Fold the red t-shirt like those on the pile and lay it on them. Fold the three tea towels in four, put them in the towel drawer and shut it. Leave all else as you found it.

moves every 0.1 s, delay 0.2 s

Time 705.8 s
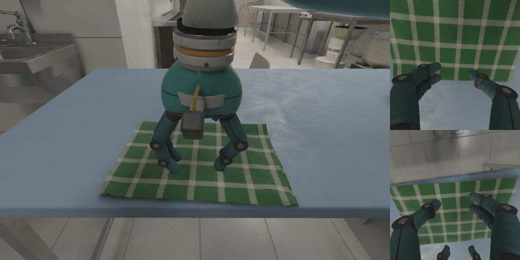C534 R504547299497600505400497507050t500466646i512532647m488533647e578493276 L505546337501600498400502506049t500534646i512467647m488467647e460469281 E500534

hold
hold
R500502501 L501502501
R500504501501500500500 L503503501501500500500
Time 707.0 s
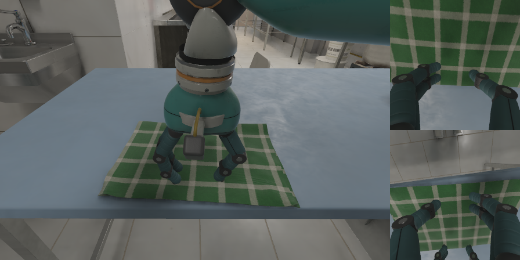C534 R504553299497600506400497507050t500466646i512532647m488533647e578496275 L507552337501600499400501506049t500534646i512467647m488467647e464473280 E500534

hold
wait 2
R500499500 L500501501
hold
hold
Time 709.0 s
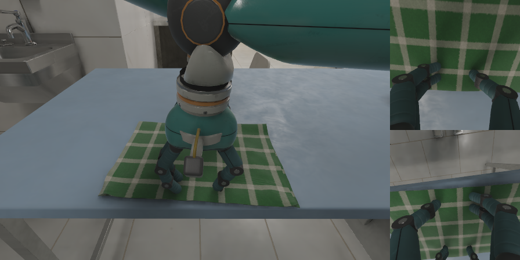C534 R504559299497600506400497507050t500466646i512532647m488533647e577499274 L507558338501600499400501506049t500534646i512467646m488467647e469480277 E500534

R500501500
Rt500505500i500495500m500495500 Lt500495500i500505500m500505500
Rt500505500i500495500m500495500 Lt500494500i500505500m500505500
Rt500505500i500495500m500495500 Li500505500m500505500
Rt500505500i500495500m500495500 Lt500494500i500505500m500505500
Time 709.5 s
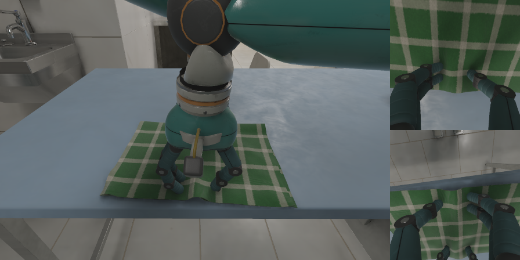C534 R504559299497600506400497507041t500470646i512528647m488528647e577499274 L507558338501600499400501506041t500530646i512472646m488471647e469480277 E500534

Rt500505500i500495500m500495500 Lt500495500i500505500m500505500
Rt500505500i500495500m500495500 Lt500495500i500505500m500505500
Rt500505500i500495500m500495500 Lt500495500i500505500m500505500
Rt500505500i500495500m500495500 Lt500495500i500505500m500505500
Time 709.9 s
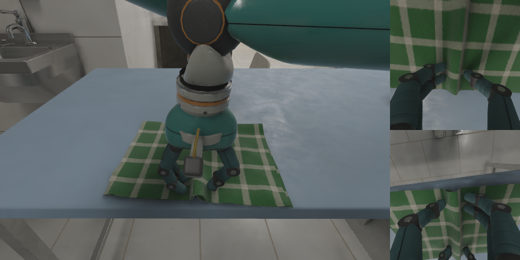C534 R504559299497600506400497507030t500476646i512523647m488522647e577499274 L507558338501600499400501506029t500524646i512477646m488477646e469480277 E500534

Rt500505500i500495500m500495500 Lt500495500i500505500m500504500
Rt500505500i500495500m500495500 Lt500495500i500505500m500504500
Rt500505500i500495500m500495500 Lt500495500i500505500m500504500
Rt500505500i500495500m500495500 Lt500495500i500505500m500504500
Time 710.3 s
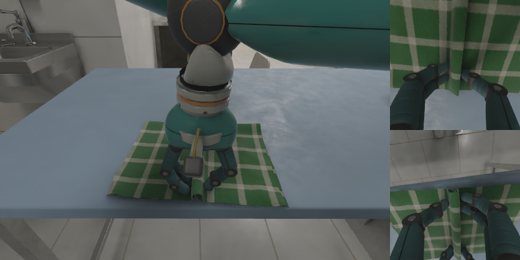C534 R504559299497600506400497507018t500482645i512518647m488516647e577499274 L507558338501600499400501506018t500518645i512483646m488482646e469480277 E500534

Rt500505500i500495500m500495500 Lt500495500i500505500m500504500
Rt500505500i500495500m500494500 Lt500495500i500505500m500504500
Rt500506499i500495500m500493499 Lt500495500i500505500m500505500
Rt500502499i500494500m500492499 Lt500494500i500506500m500505500
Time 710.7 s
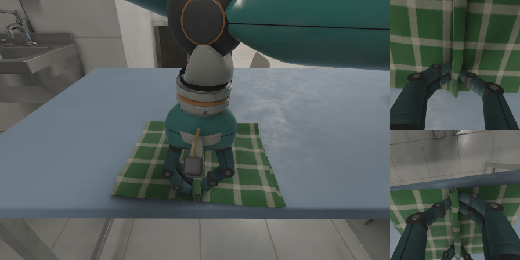C534 R504559299497600506400497507010t500486646i512513647m488513647e577499274 L507558338501600499400501506009t500513646i512488647m488486647e469480277 E500534

Rm500496499 Lt500499500i500506500m500505500
Rt500511496i500493497m500491496 Li500507499m500506499
Rt500521491i500487494m500484493 Li500508499m500507499
Rt500529485i500481490m500478489 Li500508499m500507499
